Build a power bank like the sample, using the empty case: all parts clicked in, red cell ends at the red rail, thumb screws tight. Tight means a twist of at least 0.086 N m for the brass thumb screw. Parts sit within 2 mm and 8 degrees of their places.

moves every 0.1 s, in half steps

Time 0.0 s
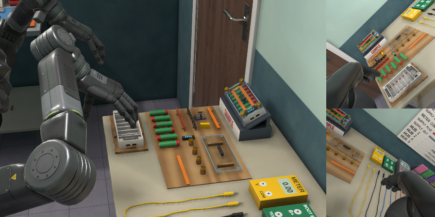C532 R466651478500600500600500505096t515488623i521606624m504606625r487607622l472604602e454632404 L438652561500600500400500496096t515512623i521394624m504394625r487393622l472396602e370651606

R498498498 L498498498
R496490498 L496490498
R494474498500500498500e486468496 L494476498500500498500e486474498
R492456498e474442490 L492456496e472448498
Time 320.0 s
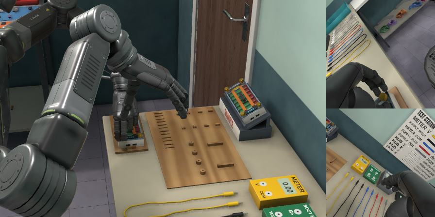C532 R493629452500600500598500519096t515488623i521606624m504606625r487607622l472604602e451616379 L467705542500600500481500598018t515469624i524436626m506437625r490458559l478459553e415632616

L496496498500424498500r500500504l501502503
L496496498500430498500l501502503
L494500498498436500500l501501504e484486506
Re502504502 L496498496498440500500r500500502l500500503e484518512
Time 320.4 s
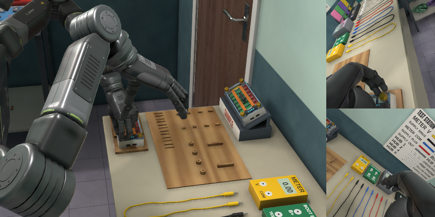C532 R493629452500600500598500519096t515488623i521606624m504606625r487607622l472604602e451615378 L466705541500600500440500580018t515469624i524436626m506437625r490458563l479461558e410625617

L496498498498440500500t500501501e482544516
L498496498500432500500l500500501e490556514
L498498500500422500500r500501501
L500496498500412498500
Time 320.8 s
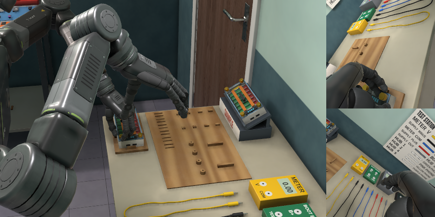C532 R493629452500600500598500519096t515488623i521606624m504606625r487607622l472604602e451615379 L466705541500600500410500544019t515470625i524436626m506436625r490459565l478461559e408634620

L500498498500402498500r500501501
L502498496500388500500r500501501
L502498496500376500500e617520428
L502500496500370500500
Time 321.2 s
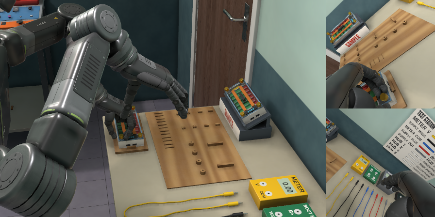C532 R493629452500600500598500519096t515488623i521606624m504606625r487607622l472604602e451615379 L466705541500600499404500471019t515470625i524436626m506437625r490460566l478461559e423640612

L500500496502368500500e622500394
L498500496502370502500e606458390
L500498498504368502500e590416383
L500498500504368502500e566404389
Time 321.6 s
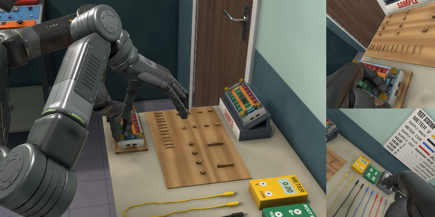C532 R494629452500600500598500519096t515488623i521606624m504606625r487607622l472604602e451615379 L467705540501600499461499408019t515470625i524436626m506437625r490460566l478461559e443634592

L500498500502394502500e539434419
L500498502502440502500
L498498502500478502500
hold
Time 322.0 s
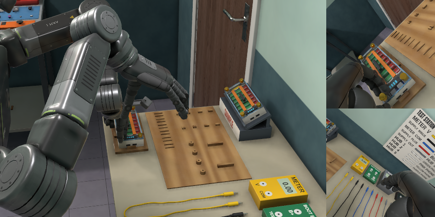C532 R494629452500600500598500519096t515488623i521606624m504606625r487607622l472604602e451615379 L467706540501600500498500400019t515470625i524436626m506437625r490460566l478461559e448626582

hold
Lt500496500i499503500m500502500
Lt500494500i499506500m500505500
hold
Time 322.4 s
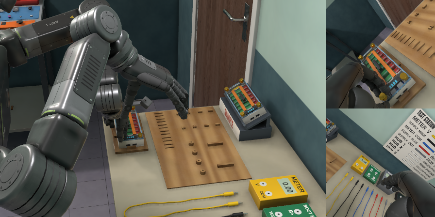C532 R494629452500600500598500519096t515488623i521606624m504606625r487607622l472604602e451616379 L467705540501600500498500400012t515466625i524439626m506439626r490460566l478461559e448626582

Lt501495498i500502499m500501499
L498500502500508500500t501487495i499506497m500505497r500500498l501500499
L496498502500550500500t501489496i499505498r500500497l501499497e490482512
L496498504500596502500t502484494i499508497m500508497
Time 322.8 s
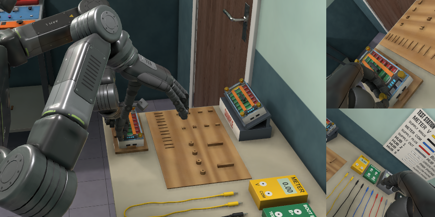C532 R494629452500600500598500519096t515488623i521606624m504606625r487607622l472604602e451616379 L467706540500600500478500402007t515463624i523441625m506441624r490460564l479460557e447625582

L496496506500624500500t503474488i498513495m499512494r500500497l500500497e457466555
L496496506498632500500t504468483i497516493m499515492r500500497l500500498
L496496506498632500500m499513493r500500497l500500498e423474585
L496498504500632500500t503469485m500513494r500500497l501499498
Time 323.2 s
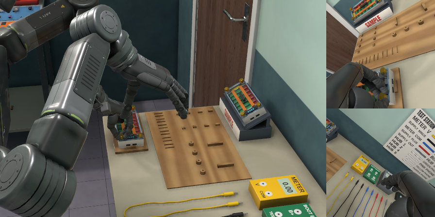C532 R493629452500600500598500519096t515488623i521606624m504606625r487607622l472604602e451615379 L466706540499600500411499455004t516461623i523442624m505442623r491460560l479460554e437620595

L498496506500632498500t502471486l500499498e391482594
L498496506498628498500t502473487i498515495m500512495r500499498l500499498
L498496504498606498500t501476489i498512496m500510496r499499498l500499498e413478555
L500496504498582498500t500479491m500509496
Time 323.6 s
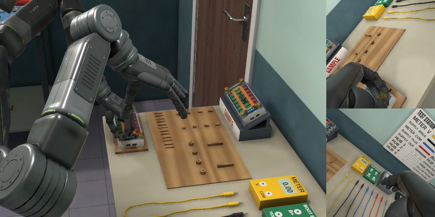C532 R493629452500600500598500519096t515488623i521606624m504606625r487607622l472604602e451616379 L466706541499600500405499531004t516461623i524442625m506442624r490459557l479459552e418616610

L500498502498566500500t500483493i497509496m500507496r500499499l500499499
L500498502500562500500t499487495i498507497m500506497e484472498
L500498502500554500500t499489496m500505498r500498499e488488504
L500496502498546500500t499486495i498508497m500506498e492498504
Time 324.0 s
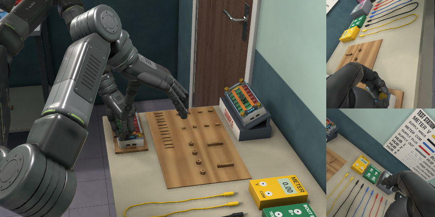C532 R494629452500600500598500519096t515488623i521606624m504606625r487607622l472604602e451616379 L466706541499600500422499562005t516462623i524441625m505441624r490458556l478458551e414612611

L500498502498540500500t500482493i498510497m500508497e498504502
L500498502500540498500t500481492i498511496m500509496e500504502
L502498500500540498500e498524512
L500498500500540498500t500483493i498510496m500508496
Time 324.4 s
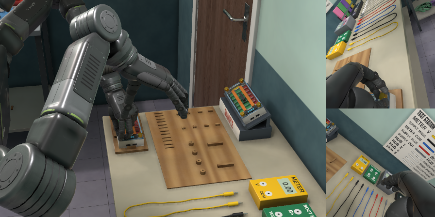C532 R493629452500600500598500519096t515488623i521606624m504606625r487607622l472604602e451615378 L466706541500600500441500581005t516461623i524442625m505442624r490457556l478458551e414613612

L500498500500542500500e490572530
Re500502500 L500498500500556500500t499484494i498509497m501507497e494592528
L500498502500574500500e508604518
L498498502500588500500t499484493
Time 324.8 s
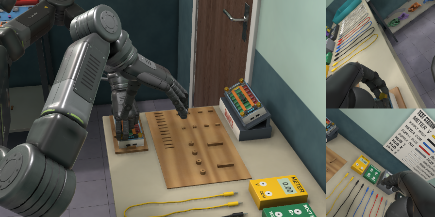C532 R493629452500600500598500519096t515488623i521606624m504606625r487607622l472604602e451616378 L467706542500600500481500598005t515462623i524442625m506441625r490457556l478458551e413629617

L498498502500604500500t499485494
L500498500500620500500
L502498498498630500500t500486495i497508497e591516437
L500498498500634500500
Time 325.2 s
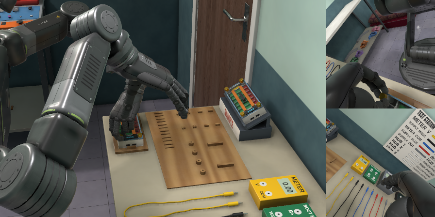C532 R494629452500600500598500519096t515488623i521606624m504606625r487607622l472604602e451615379 L467705542500600499557501582006t515462624i524441625m507441625r490457556l478458551e426637610

L500498498500634498500i498508497m499507497e591500417
L500498498500632498500e581492415
L500498498502634500500e569484417
L498498498502634498500e559480419
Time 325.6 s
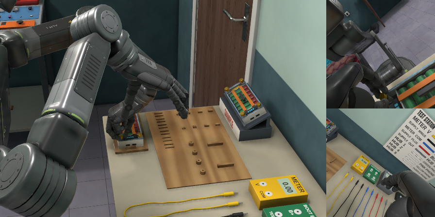C532 R494629452500600500598500519096t515488623i521606624m504606625r487607622l472604602e451615378 L468706541500600499598501519006t515462624i524442625m506441625r490457556l478458551e441636594

L498498498502632498500
L496498498502630498500e533480444
L496498500502590498500
L498498502502542500500
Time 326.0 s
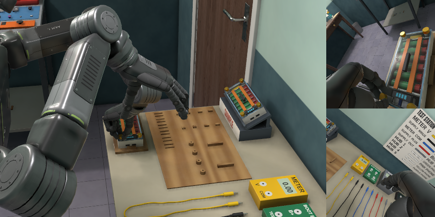C532 R494629452500600500598500519096t515488623i521606624m504606625r487607622l472604602e451615378 L467706540499600499582500443006t515462624i524442625m506441624r490457556l478458551e448633584

hold
hold
L498498502
hold
L498498502500500498500
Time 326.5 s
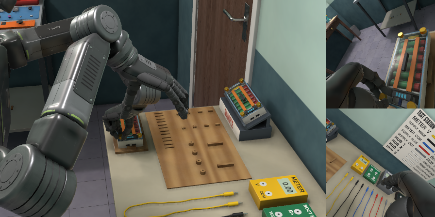C532 R494629452500600500598500519096t515488623i521606624m504606625r487607622l472604602e451615378 L467706540499600500580501439005t515462624i524442625m505441625r490457556l478458551e448633583

L498496504
hold
hold
hold
L496498504500494500500t500492497i499504498m500504498
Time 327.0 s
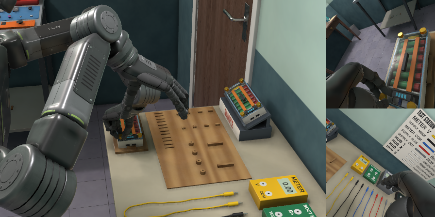C532 R494629452500600500598500519096t515488623i521606624m504606625r487607622l472604602e451615378 L467705540500600500580500439006t515462624i524442625m505441625r490457556l478458551e448633583

L494496504500482500500t500499500i500501500m500501500
L496496504500442500500t500501500i500499500m500499500e490504518
L496496504500402500500t500501500i500498500m500498500
L498496504500374500500t501501499i500497500m500497500e467514554
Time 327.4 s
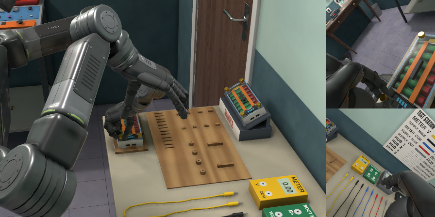C532 R494629452500600500598500519096t515488623i521606624m504606625r487607622l472604602e451615378 L467705541500600500598500480011t514465624i524441625m505439625r490457556l478458551e446634587

L496498504500366500500t501501499i500497500m500497500
L496498504500368500500t501502500m500498500e441506575
L496498504498368500500t500503500r500501501l500501501
L496498504498366500500i500499500r500503503l500500503e419498581
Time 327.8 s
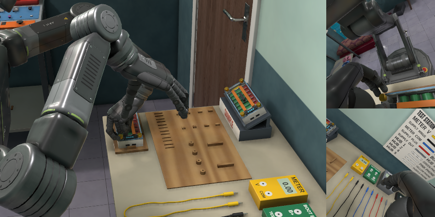C532 R494629452500600500598500519096t515488623i521606624m504606625r487607622l472604602e451615378 L467705542500600501585499553015t515467624i524438625m505437625r490457556l478458551e436636600

L496498502498366500500t500502500m501499500r500502506l500501504
L496498500498366500500e405486571
L496498500498368500500
L496496498498386498500m500501500r500500502l500500501
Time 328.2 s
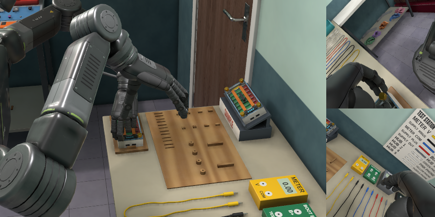C532 R493629452500600500598500519096t515488623i521606624m504606625r487607622l472604602e451615378 L466705542499600501502499600018t515469624i524437625m506436625r490460562l478459555e419634614

L496496498498406498500e442468527
Re504504502 L498496498498420498500
L498498498498426500500l501501501
L494500498498432500500e482478504
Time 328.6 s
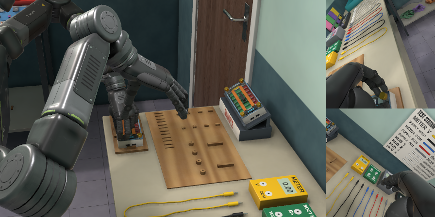C532 R493629452500600500598500519096t515488623i521606624m504606625r487607622l472604602e451616379 L466705542499600500451500587017t515469624i524437625m506437625r490460563l478460556e410627618

Re500500500 L496496498500438500500e482504508
L496496498500440500500e484532512
L498498498500434500500
L498498498500426500500
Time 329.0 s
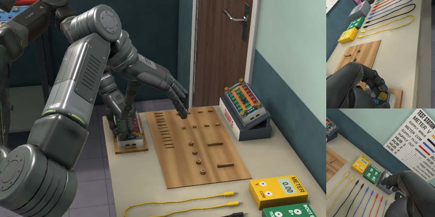C532 R493629452500600500598500519096t515488623i521606624m504606625r487607622l472604602e451616379 L465705541499600500420499559018t515469624i524437625m506436625r490460563l479460557e407631620

L500496498500418498500
L500496498500410498500
L500498498500396500500i500500501
L502498498500384500500e605516440
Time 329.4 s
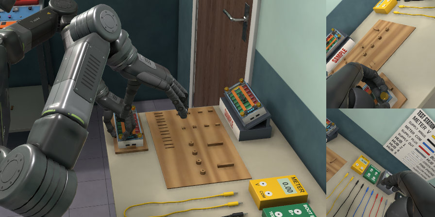C532 R493629452500600500598500519096t515488623i521606624m504606625r487607622l472604602e451616379 L466705541499600499401499510018t515469624i524437625m506437625r490460563l479460557e415636617

L502500496502374500500i499500500
L502498496502368500500e623516400
L500500496502368502500t500501501r500500501l500500501e612486390
L498498496502368502500r500500502l500500502e594442387
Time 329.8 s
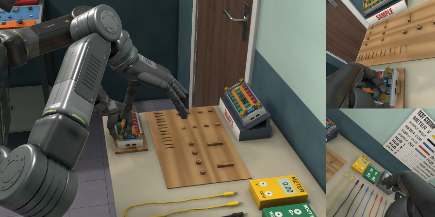C532 R494629452500600500598500519096t515488623i521606624m504606625r487607622l472604602e451616379 L466705541500600498435499424018t515470624i523437625m506437625r490460564l479460557e437638600

L500500500504370502500m500499500l500501502e572418393
L500498500504378502500e549432409
L500500502502420502500r500500501
L498498500l500500501
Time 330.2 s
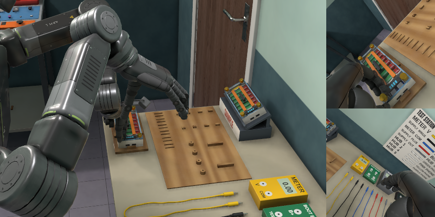C532 R494629452500600500598500519096t515488623i521606624m504606625r487607622l472604602e451616379 L467705540500600500496500400019t514470625i523437625m506436625r490460566l478461559e447627583

hold
hold
L498498502500500500500t501498500
Lt501494500i500504500m500504500
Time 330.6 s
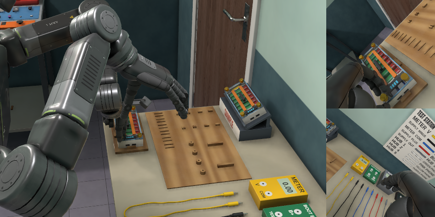C532 R493629452500600500598500519096t515488623i521606624m504606625r487607622l472604602e451616379 L466705540500600500497500400018t515469625i523437625m506436625r490460566l478461560e447627583

Lt500494500
Li500505500m500505500
Lt500495498i500501499m500501499
Lt502485494i499506497m500505497r500500498l501500498
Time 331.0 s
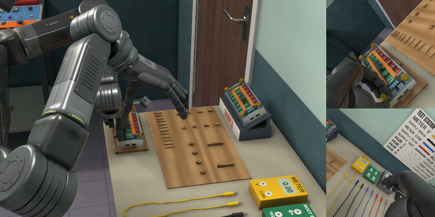C532 R494629452500600500598500519096t515488623i521606624m504606625r487607622l472604602e451616379 L466705540500600500497500400009t515465624i523440625m506441624r490460566l478461560e447627583

Lt503476490i498510496m499509496r500500497
L498498502500530500500t503473488i498512495m499510495r500500497l501500497
L498498502500578500500t504468484i498516494m499512494r500500497e482472524
L498498504500616498500r500500497l501500498
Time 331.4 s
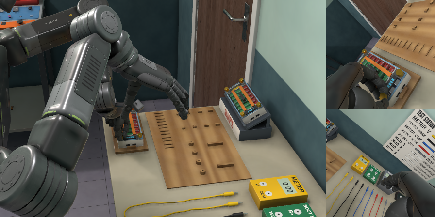C532 R494629452500600500598500519096t515488623i521606624m504606625r487607622l472604602e451616379 L467706540499600500476500403005t515462623i524442624m505443623r490460563l479461557e446625584

L496496504500630498500t504470485i497515494r500500497l500500498e449462563
L496496506500634500500t504472487i496514495m501509496r500500497l500500498
L496496506500636500500t503475489i496512495m501507497r500500497l500500498e409476597
L496496504500634500500t502478491i497511496m501506498l500499498
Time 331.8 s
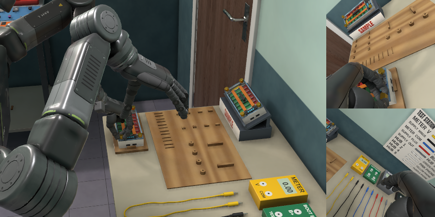C532 R494629452500600500598500519096t515488623i521606624m504606625r487607622l472604602e451616379 L466706541499600500406499466004t516461623i524441625m506444623r491460559l479461553e434620599

L498498504500634498500t501482492i497509496m500504498r500499498l500499498e387482590
L498498504498620498500t500485494i498508497m500503498
L498496502498594498500t500488496i498507498m500502499l500499499
L498496500498572498500t500487495i498511496m500503499r499499499l500499499e464464507
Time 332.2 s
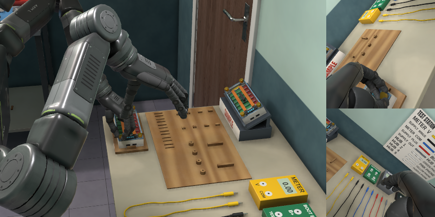C532 R493629452500600500598500519096t515488623i521606624m504606625r487607622l472604602e451616379 L466706541500600500407499537005t516461623i524439625m506443623r491459557l479459552e416616611

L498498500500564500500t500484494i497513496m500505498e482464496
L498498502500558500500r499499499l500499499e486480500
L498498502500550500500t500483493i497513495m500506497r500498499e490500506
L498498502500544500500t500484494i498513495m500506498e496504504
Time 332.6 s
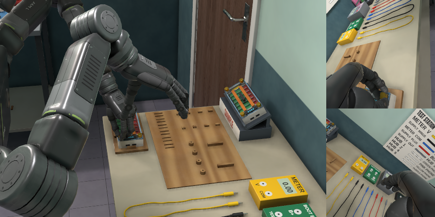C532 R494629452500600500598500519096t515488623i521606624m504606625r487607622l472604602e451616379 L466706541499600500425499566004t516461623i524440625m505443623r490458556l478458551e413612611

L498498500500542500500t500485494i498511496m501505498e500500502
L500498500500540498500i498512495e500516506
L498498500500540498500t500486495i497512496
L498498500500540500500t500486495i497511496m500504498e490562528
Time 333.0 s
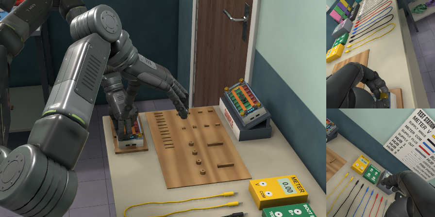C532 R494629452500600500598500519096t515488623i521606624m504606625r487607622l472604602e451616379 L466706542500600500448500585005t515462624i524440625m506443624r490457556l478458551e413615613

L498498500500552500500e494586530
L498498502500568500500t499492497i498507498m500501500e502600522
L498498502500584500500i498508498e518590508
L498498502500598500500t499490497i498509497m500502499
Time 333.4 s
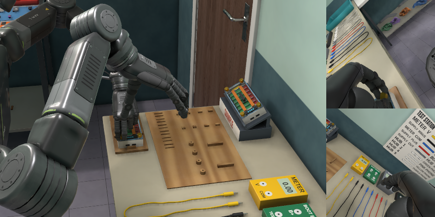C532 R494629452500600500598500519096t515488623i521606624m504606625r487607622l472604602e451616379 L467705542500600501484499599006t515462624i524439626m506442624r490457556l478458551e414632617

L498500500500616500500t500489496i498511496m500504498e573536461
L500498498500628500500i498511496m500505498
L500498498500634500500t501491497i498509497m501504499e597510427
L498498500500634500500t501492497i498508497m501503499
